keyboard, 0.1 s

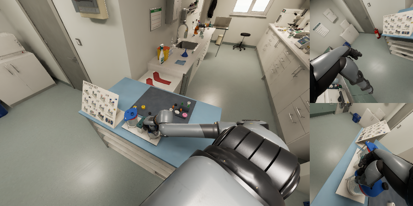R -38 659 404, 1 100 1, -83 1 56, 32, tips 17 22 123, 26 71 125, 6 71 125, -13 40 64. L -577 224 -126, 0 100 0, 62 0 -79, 96, tips 17 13 122, 29 -106 123, 6 -107 125, -18 -107 121. Base. Head -38 45. Camera 825, 0 71 71, 100 0 0

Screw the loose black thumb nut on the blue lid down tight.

R> r1 w1 q8 x1
